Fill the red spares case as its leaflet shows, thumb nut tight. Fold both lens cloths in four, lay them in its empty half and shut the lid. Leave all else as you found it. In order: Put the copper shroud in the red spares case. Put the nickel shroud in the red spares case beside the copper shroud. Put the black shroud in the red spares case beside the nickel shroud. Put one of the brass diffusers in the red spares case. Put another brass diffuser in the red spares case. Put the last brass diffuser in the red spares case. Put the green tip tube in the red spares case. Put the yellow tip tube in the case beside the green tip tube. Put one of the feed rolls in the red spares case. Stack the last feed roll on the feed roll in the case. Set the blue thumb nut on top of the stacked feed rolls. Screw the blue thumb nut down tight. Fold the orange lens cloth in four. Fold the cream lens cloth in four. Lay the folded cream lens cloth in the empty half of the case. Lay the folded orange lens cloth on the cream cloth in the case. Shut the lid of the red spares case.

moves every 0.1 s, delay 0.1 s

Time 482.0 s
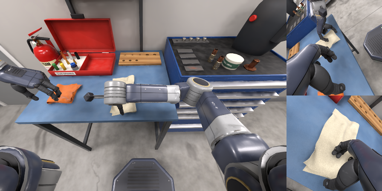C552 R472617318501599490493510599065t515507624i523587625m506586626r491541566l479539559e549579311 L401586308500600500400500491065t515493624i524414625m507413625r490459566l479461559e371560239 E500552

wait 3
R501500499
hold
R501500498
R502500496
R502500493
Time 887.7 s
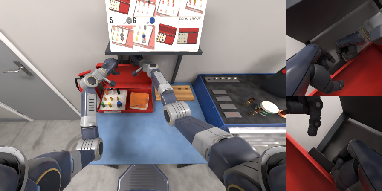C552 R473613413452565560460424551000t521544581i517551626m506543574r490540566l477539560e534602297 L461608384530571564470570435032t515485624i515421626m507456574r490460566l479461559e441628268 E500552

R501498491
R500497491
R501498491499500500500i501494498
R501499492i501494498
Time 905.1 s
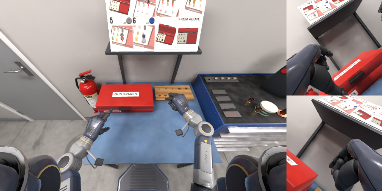C552 R533626336458557571471418549000t521544580i518547624m506543574r490540566l477539560e544631217 L453633308529564571476577440071t515512623i516396624m507456574r490460566l479461560e461614188 E500552

hold
L499500499
hold
hold
L500500500
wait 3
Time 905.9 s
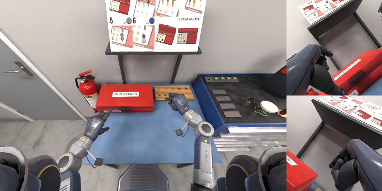C552 R533626336458557571471418549000t521544580i518547624m506543574r490540566l477539560e544631217 L452633308529564571476577440071t515512623i516396624m507456574r490460566l479461560e461614189 E500552

Rt500501503i499504501m500500501
Rt499499517i498520504m500501513r500499506l500500502
Rt497481538i500535504m499514535r499504529l501498517
Rt495452539i501551499m498545546r498526550l499513541
Rt496447524i504539497m499554535r498563547l495547545
Rt498465506i502523497m500543515r499562525l494562525
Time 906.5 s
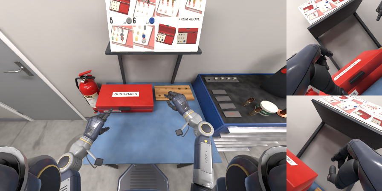C552 R533626336458557571471418549027t518526618i517578629m505558611r489543597l478537580e544631217 L452633308529564571476577440071t515512623i516396624m507456574r490460566l479461560e461614189 E500552

Rt499485498i503513496m500522501r499535504l496551501
Rt500494499m500511500r500514498l499525493
Rl500509495
hold
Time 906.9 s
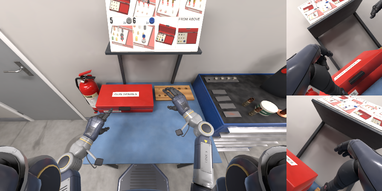C552 R533626336458557571471418549096t515489623i521604624m504603625r488602622l472602604e544631217 L452633308529564571476577440071t515512623i516396624m507456574r490460566l479461560e461614189 E500552

Ri500501500m500501500
hold
hold
hold
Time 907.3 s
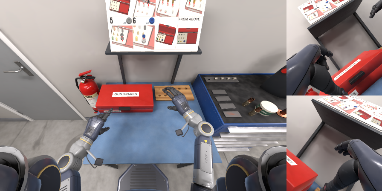C552 R533626336458557571471418549096t516488623i521606624m504606625r488606622l473601604e544631217 L452633308529564571476577440071t515512623i516396624m507456574r490460566l479461560e461614189 E500552

hold
hold
hold
hold
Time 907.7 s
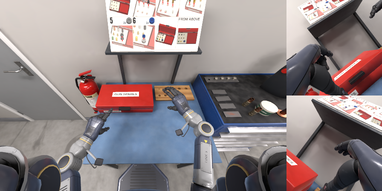C552 R533626336458557571471418549096t516488623i521606624m504606625r488606622l473601604e544631217 L452633308529564571476577440071t515512623i516396624m507456574r490460566l479461560e461614189 E500552

hold
hold
hold
hold
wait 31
done
